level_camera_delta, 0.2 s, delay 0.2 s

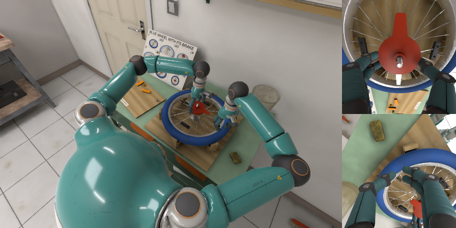R 247 665 453, -1 100 -1, -99 -1 -14, 13, tips 0 -16 146, 12 15 147, -12 14 147. L 133 675 598, 1 100 0, -63 0 -78, 78, tips 0 49 145, 12 -48 147, -12 -44 147. Base. Camera 820, 0 78 63, 100 0 0

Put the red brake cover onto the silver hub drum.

R500500500500500500499t500500500i500500500m500500500 L500509500500500500485t500478498i500519499m500515498 B500500500
